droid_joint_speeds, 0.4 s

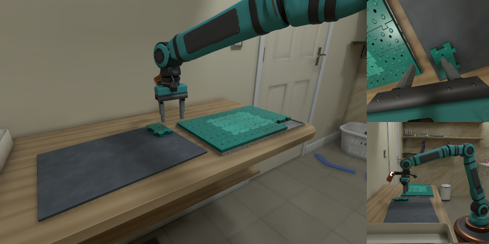R joints -12 15 92 -1 74 23, 781 150 66, 0 -1 -100, 19 98 -1, 65. Camera 177 508 316, 77 -52 -36, -57 -82 -2

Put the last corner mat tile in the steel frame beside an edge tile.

[-0.07, 0.12, -0.14, 0.01, 0.02, -0.27, 0.41]
